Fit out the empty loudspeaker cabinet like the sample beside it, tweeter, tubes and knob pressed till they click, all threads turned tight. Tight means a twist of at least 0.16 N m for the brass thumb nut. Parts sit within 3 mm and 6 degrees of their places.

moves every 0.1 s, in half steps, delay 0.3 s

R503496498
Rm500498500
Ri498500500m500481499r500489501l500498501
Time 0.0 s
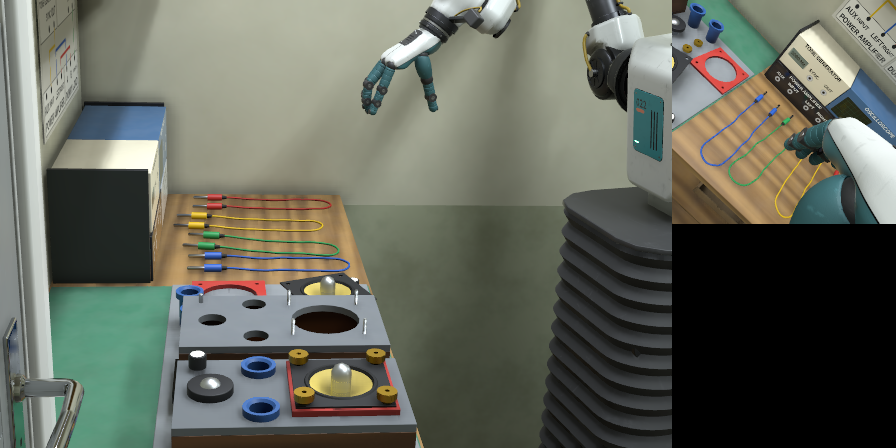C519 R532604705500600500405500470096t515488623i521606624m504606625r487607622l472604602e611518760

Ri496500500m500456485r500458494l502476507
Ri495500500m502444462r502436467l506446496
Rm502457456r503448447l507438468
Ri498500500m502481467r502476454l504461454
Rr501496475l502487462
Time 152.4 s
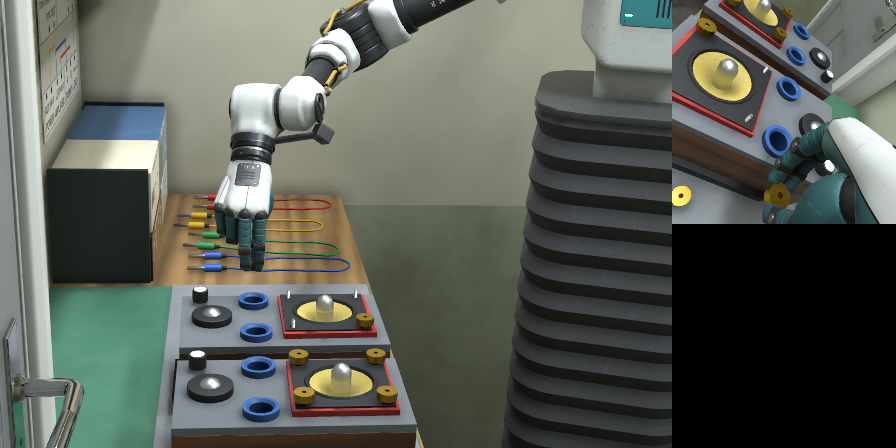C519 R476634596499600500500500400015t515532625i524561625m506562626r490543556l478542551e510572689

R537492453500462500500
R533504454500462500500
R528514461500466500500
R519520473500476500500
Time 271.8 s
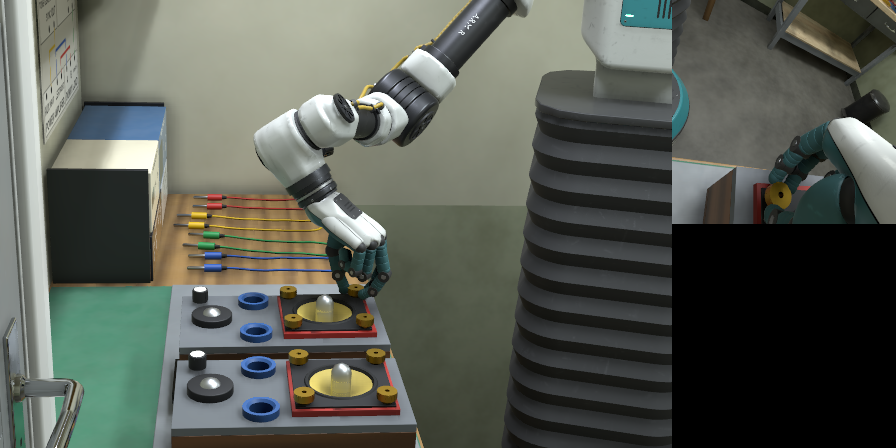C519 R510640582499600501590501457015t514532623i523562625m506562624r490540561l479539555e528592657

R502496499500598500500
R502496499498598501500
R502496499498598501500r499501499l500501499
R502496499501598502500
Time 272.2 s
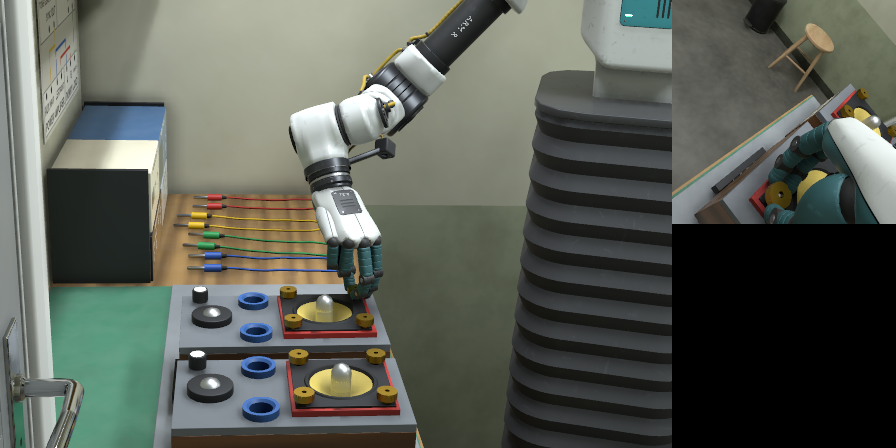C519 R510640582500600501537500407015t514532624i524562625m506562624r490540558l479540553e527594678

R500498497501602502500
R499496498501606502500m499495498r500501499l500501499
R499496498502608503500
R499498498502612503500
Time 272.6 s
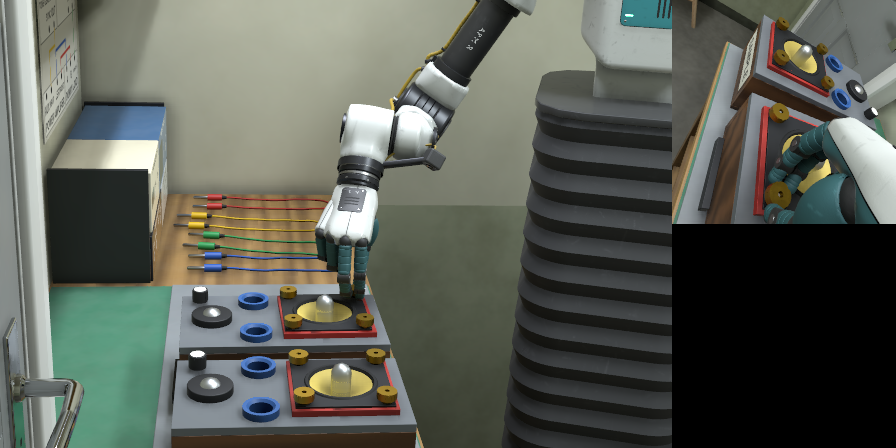C519 R511640582501600500459500409015t515532624i524562625m506562624r490542557l478541552e547607678

R500496500503612500500t502515496i498491498
R498496501503612500500
R498496501504602502500t501511497i499494498m500497499
R501496502504566502500t501504499i500499499m500499500
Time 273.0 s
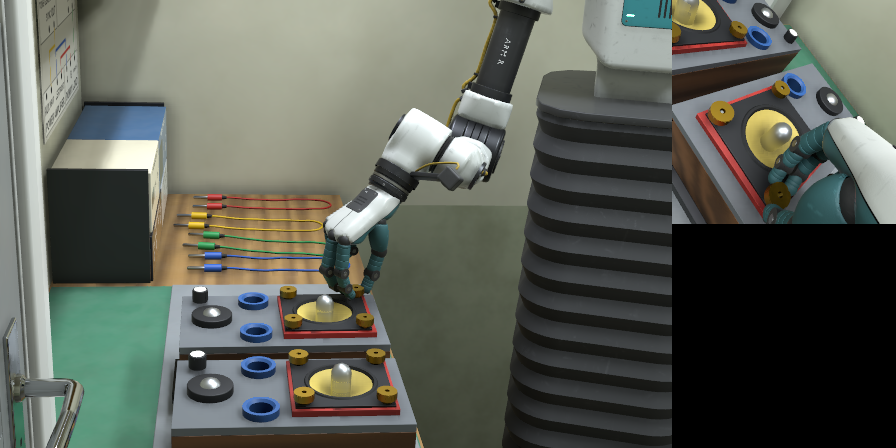C519 R511640582501600499410500456014t515532624i524562625m506561624r490542556l478542551e562612666

R501496502503516500500t500500499i501502499m500502500
R500496503503458500500t501498499i500505500m500504500
R500496503501412502500t501497499i500505500m500505500
R502498503501392502500t501499500m500503500
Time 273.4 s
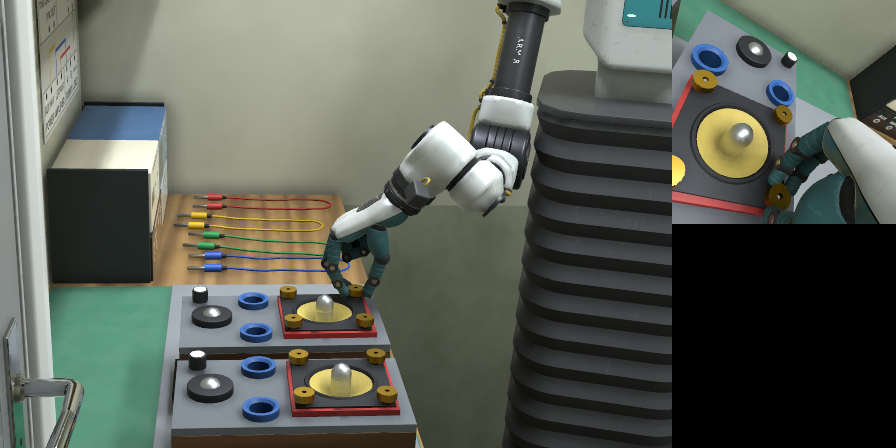C519 R510640582500600499403500523016t514530624i524562625m505561624r490542556l478542551e568609649

R504496502500388500500
R503496500500388500500
R504498499500388500500t499500500m500501500r500499502l500499501
R504498499500392500500t499499500i500501501m500502501r500499504l501498503
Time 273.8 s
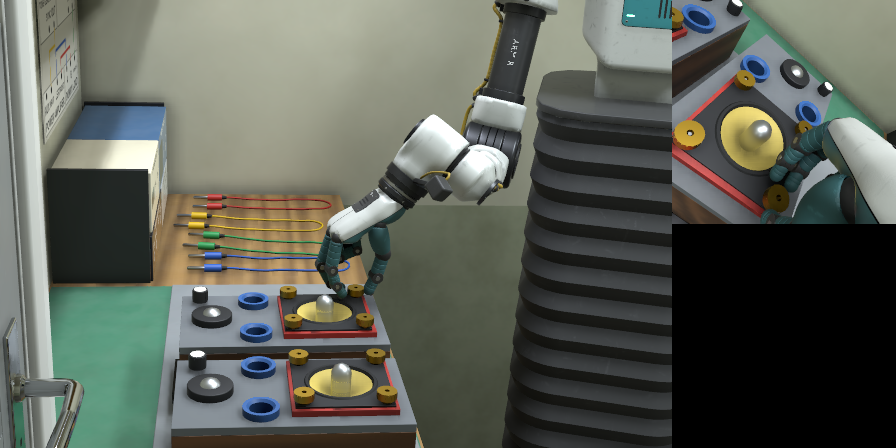C519 R510640582500600500407500463024t516527624i524567625m505565624r490542556l478542551e561611666

R504498499500394500500m501503501l501498506
R504498499500396500500t500498500m501502501r500499507l500500504
R503496500500402500500r500499505l500499503
R502496499500404500500m500501501r500499505l500500502
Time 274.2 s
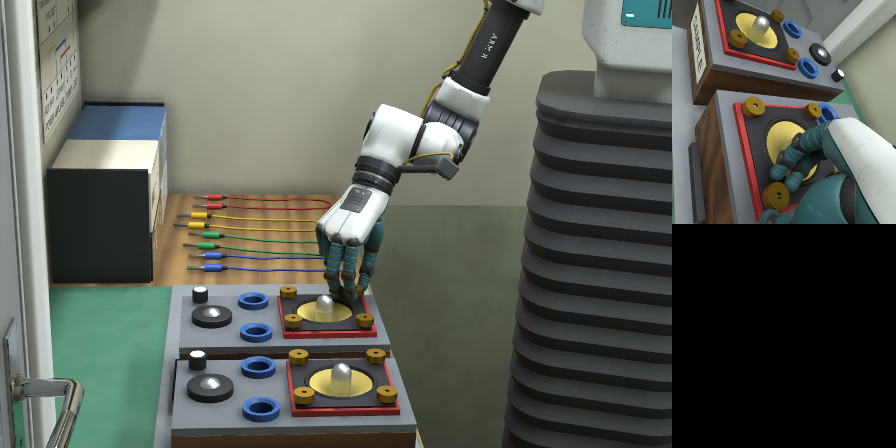C519 R510640582500600500453500412024t515527624i524567625m505566624r490541558l478541552e546607678

R502496499500406497500r500500502
R502496499500402497500r500500502l500500502
R503496500500398500500
R503496500500396500500t500504501i500494500m500495500l501499502
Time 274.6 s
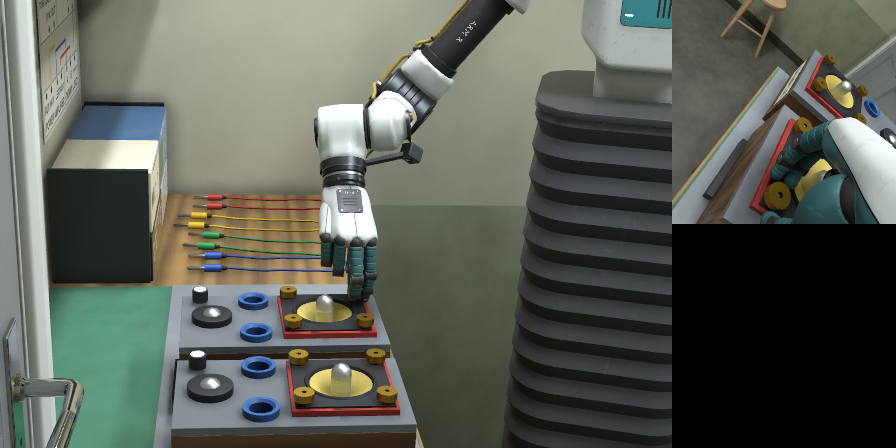C519 R511640582499600500531500405028t515525624i524568626m506568625r490540565l478540557e527594678

R503496500502392499500
R504496499500398497500t500504500i500494500m500495500
R506494501500438497500t500501500i500499500m500499500
R504496502502490499500t500506498i499496499m500497499r500500499l500500499
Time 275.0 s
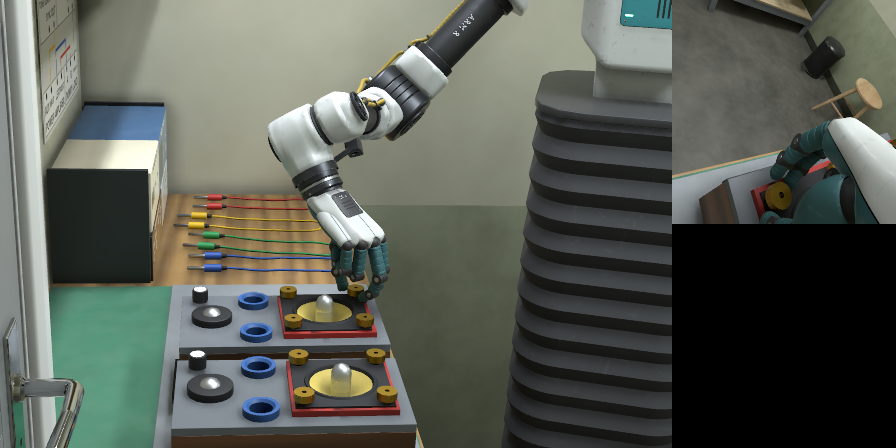C519 R510640582499600500587501451024t515527624i524565626m506566626r490540566l479539559e528592657

R501498504501548502500t501513497i499494498m500495498r500500497l500500498
R501496504501590502500t501518495i499491497m500492497l501500497
R502496503500606500500t502516495r500500497
R504496502500606500500t504516495i498489497m499492497r500500497l501501497
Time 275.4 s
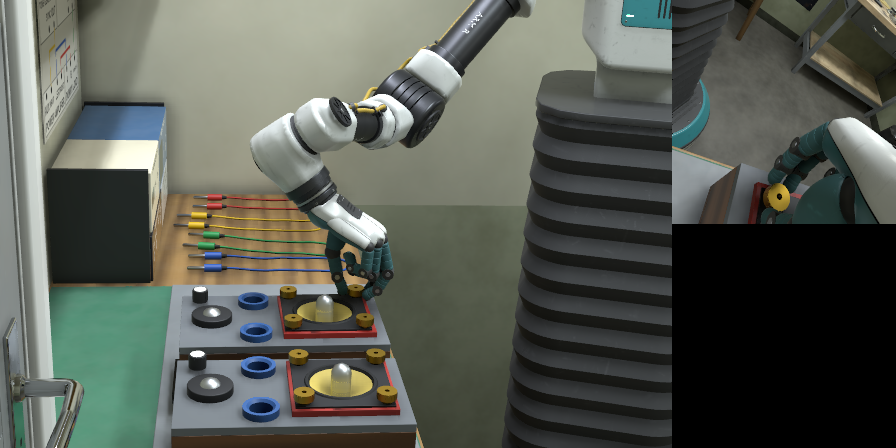C519 R511640582500600500599499484019t515529625i524562626m506563625r490540566l479539560e530591648

R503496500500604500500r500500497
R504496499497600500500t505515496r500500497l500500498
R503496500497596500500t505514496i498490497m500493497r500500497l500500498
R502496499498596501500t505512496i499492497m500495498l500500498
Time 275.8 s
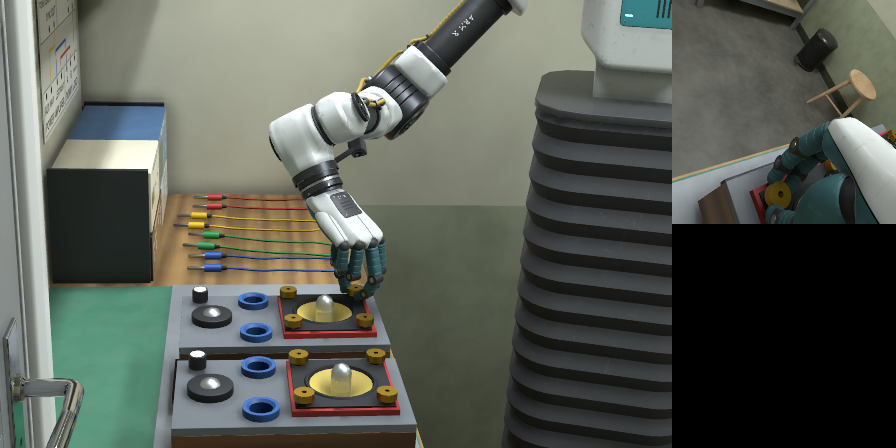C519 R510640582500600501558501418014t513533624i524562626m506561625r490540562l479539556e526594675

R502496499500596500500t505509498i499494498m500497499r500501497l500501498
R503496500501600502500t504507498i499495498m500498499l500501498
R502496499500602503500i498494498
R502496499500606503500r499501499l500501499
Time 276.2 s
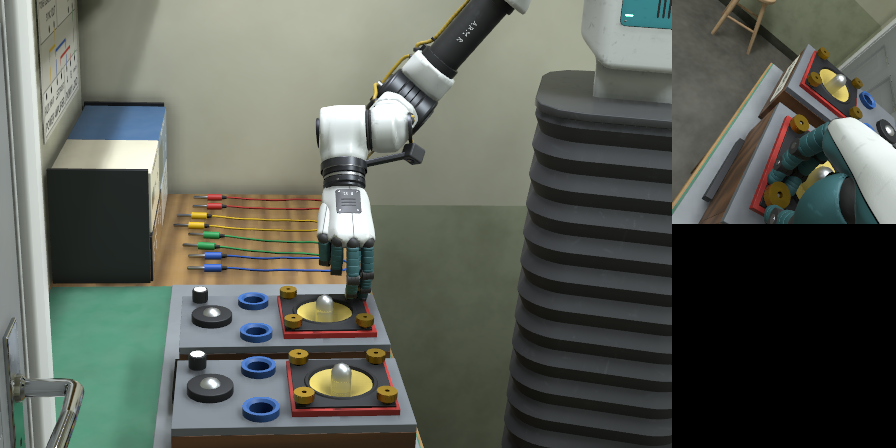C519 R510640582500600500500500400014t514532624i524561626m506560625r490540559l479540554e533598682

R502498499501610502500t502509498i499492498m500497499
R502496499501612502500t502514496i499490497m500496498r499501499
R500496500501612502500t502516495m500495498r500502499
R500496500501612502500t503515495m500496498
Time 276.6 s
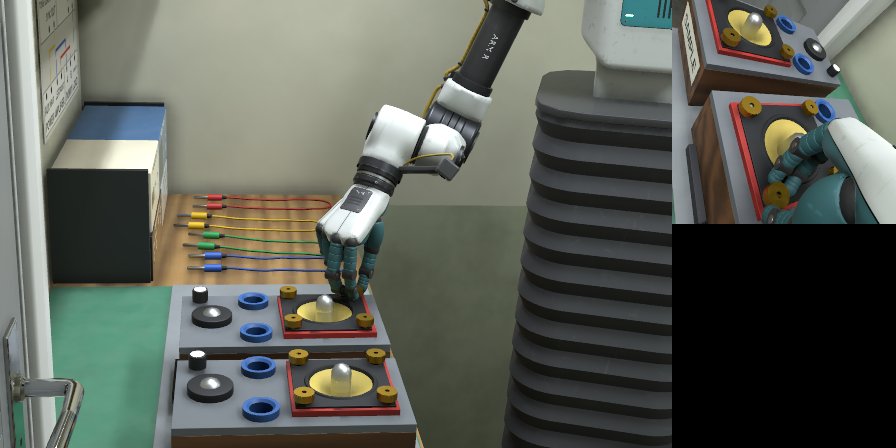C519 R510640582501600499433500426015t515531624i524562626m506560624r490541557l479541552e553609674

R503496500501598502500t502510497i499495498m500498499r500501500
R503496500501562502500t501502500i500499500m500499500r500499500
R500496500503512500500t501499500i500502500m500502500
R500496500503452500500t501497500i500504500m500504500
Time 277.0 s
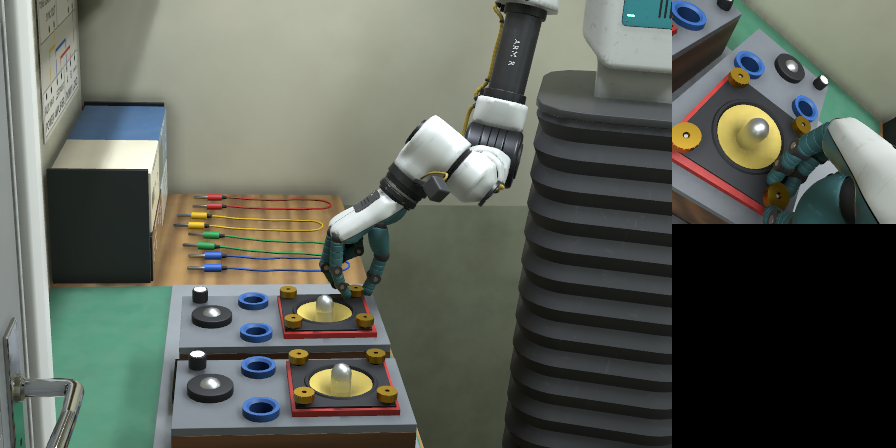C519 R510640582501600499400501497014t514531624i524560625m506559624r490543556l478541551e567611655

R501496502500410500500t501495500i500508500m500507500r500499501l500500501
R502496503500392500500t501495500m500506501r500500503
R503496500500386500500t500497500i499505500m500505501r500499504l500498505
R503496498498386501500t501500500i499501500r500499507l500499503
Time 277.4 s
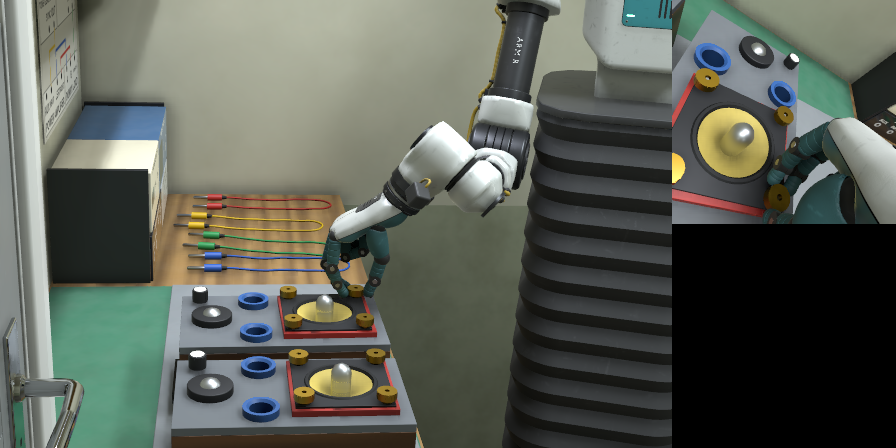C519 R510640582500600500400500500020t514528624i524563625m506562624r490542556l478541551e566611656

R504496499498388501500t500501500
R504496499499394498500r500500504l501499503
R504496499499398498500r500500502
R504498499499400498500r500500502l501499503
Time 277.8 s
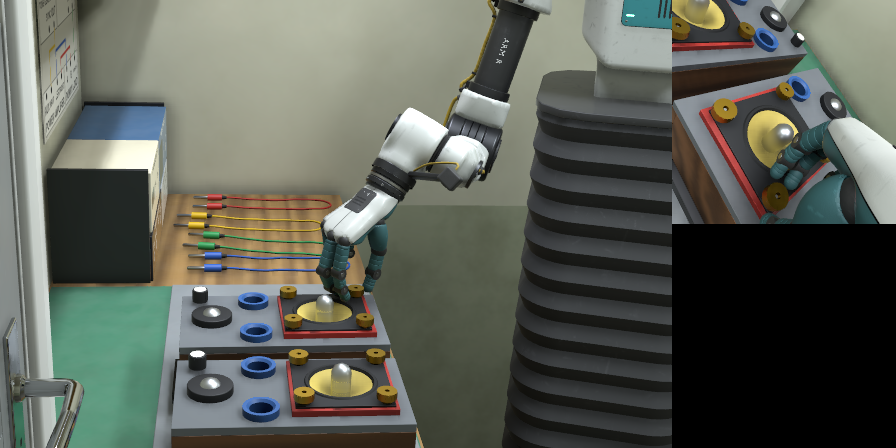C519 R510640582499600500432500427029t515524624i524569625m506568625r490540562l478540555e551609675

R503498500500400500500
R502496499500404500500l500500502
R502496499500408497500
R502496499500404497500
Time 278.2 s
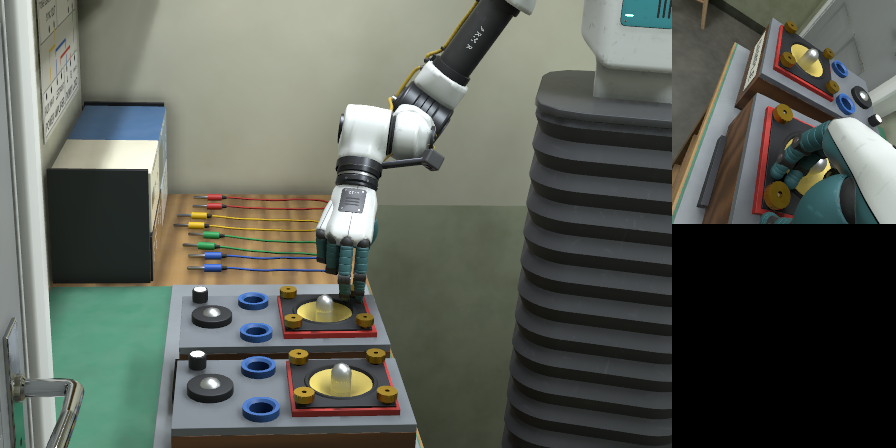C519 R511640582499600500490500400028t515525624i523568625m506568625r490540565l479539558e536600682

R502496499500400497500
R504496499500394500500t500505500i500495500m500495500
R504496499500390500500
R504496499502402499500t500505500i500495500
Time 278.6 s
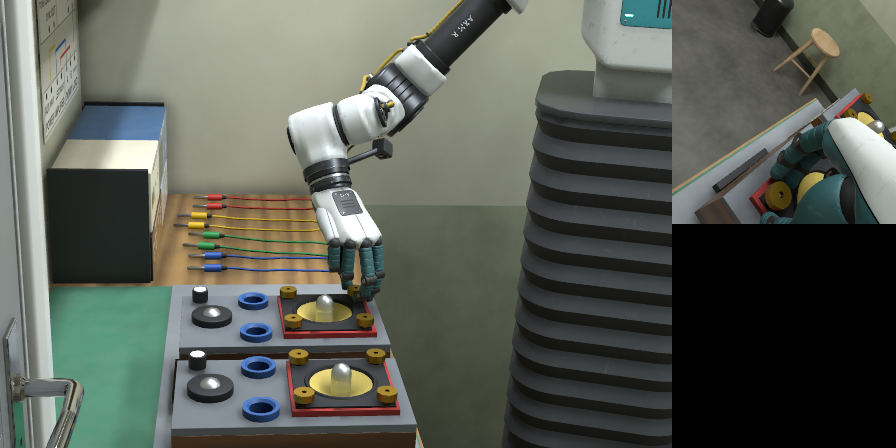C519 R510640582499600500564500423028t515525624i523568625m506568625r490540566l479539560e526593669

R506494501502440499500t500501500i500499500m501500500
R504496502502478499500t500507498i500497499m500498499r500500499l500501499
Rt501514496i499494498m500495498r500500497l501500497
Rt501516495i499493498m499493498
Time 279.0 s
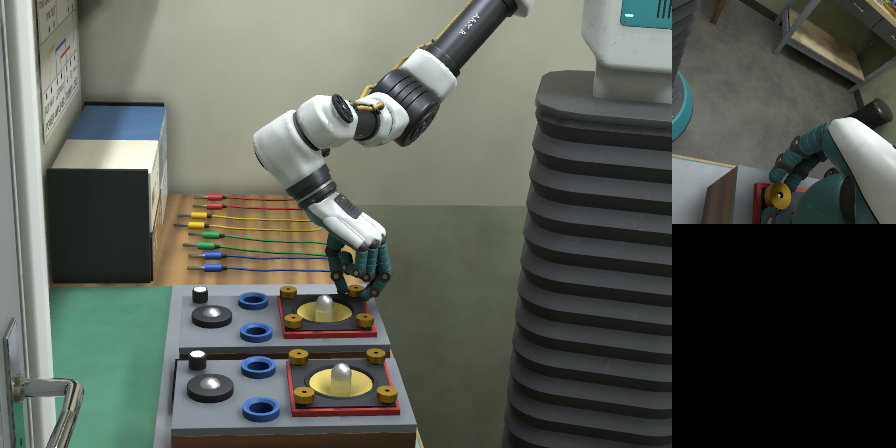C519 R510640582500600499598500478019t515529625i523564626m506564625r490540566l479539560e529591650

R504496502501514502500t502514496m500495498r500500497l501501497
R504496502501554502500t502514496i499493498m500495498r500500497l501500497
R503496500500592500500t503515495r500500497
R504496502500608500500t503516495i499492497m500495498r500500497l500500498
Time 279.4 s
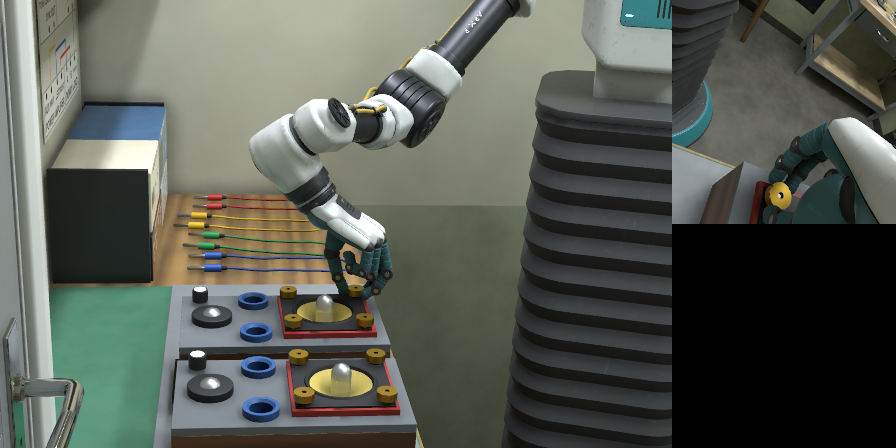C519 R510640582500600499599499488015t515531624i523562625m506562624r490540564l479539557e530590647

R504496502498606501500r500500497l500500498
R503496500498602501500
R503496500497598500500i499492498m500494498r500501497l500501498
R502496499497596500500
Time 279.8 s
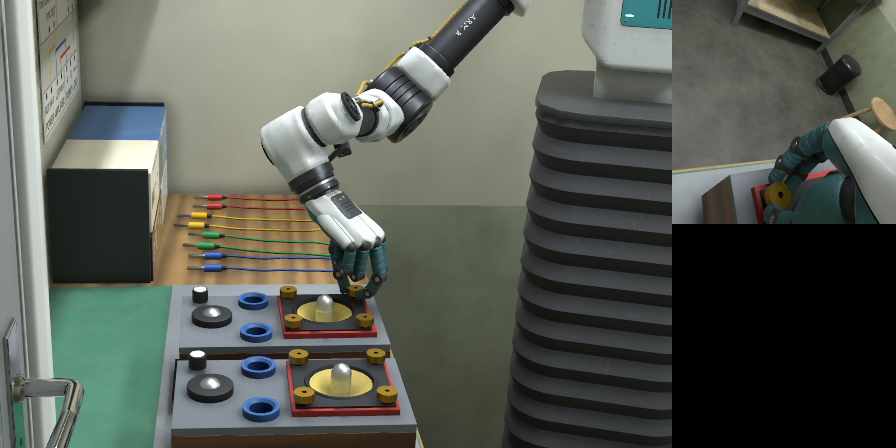C519 R510640582500600501571501430014t514532624i524562625m506561624r490540560l479539554e526593671

R502496499498596501500
R502496499500598503500
R502496499500600503500i498491497r499501499l500501499
R502498499500602500500
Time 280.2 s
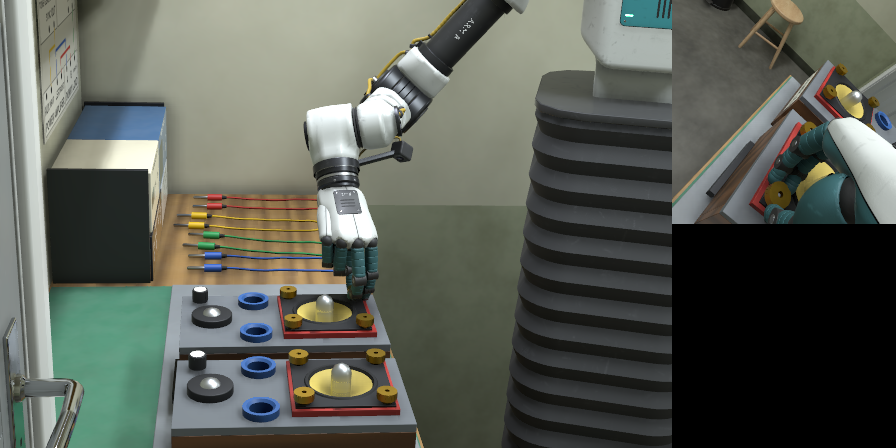C519 R510640582501600500516500401014t514532624i524562625m507561624r490541557l479540552e530596681

R500496500501606502500
R500496500501610502500t504515495r500502499
R500496500501612502500
R500496500501610502500
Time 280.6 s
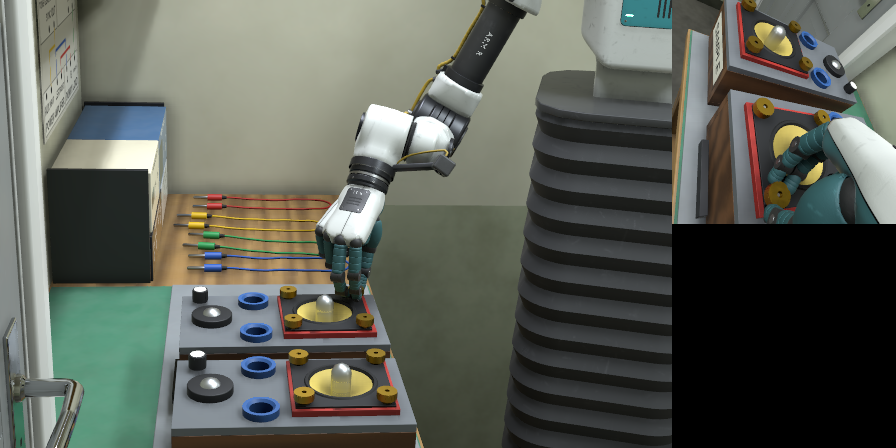C519 R511640582501600499447500415014t515532624i524562625m507561624r490542556l478541551e548607678

R500496500504612502500
R500496500504596502500t501510498i499495499m500497499
R500496500501556502500t500502500i500499500m500499500
R500496500501506502500t500499500i500502500m500502500
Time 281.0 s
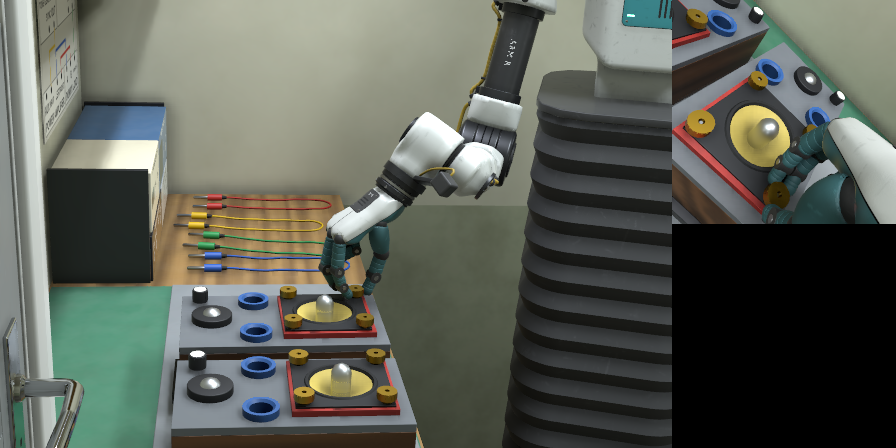C519 R511640582501600499401501489014t516531624i524562625m507560624r490543556l478541551e567610655

R501496502503448500500t501497500i500505500m500504500
R501498502502406499500t501497499i500506500m500505500
R501498502500390500500m500504500
R501496502498388501500
